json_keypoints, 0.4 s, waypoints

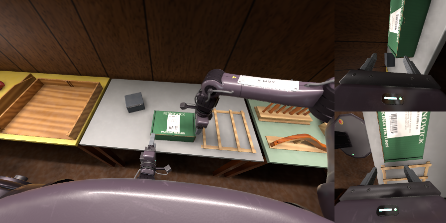R 457 -118 179, 1 0 -100, 100 1 1, 77. L 372 100 126, 97 1 -25, -25 0 -97, 77. Base. Camera 126 6 760, 57 5 -82, 9 -100 0
{"right": {"points": [455.5, -118.4, 298.9, 408.3, -118.7, 178.3, 505.4, -118.2, 179.4]}, "left": {"points": [255.6, 98.5, 155.4, 359.9, 99.9, 78.7, 383.8, 100.1, 172.8]}, "base": [0.0, 0.0, 0.000]}

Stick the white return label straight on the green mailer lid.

{"done": true}
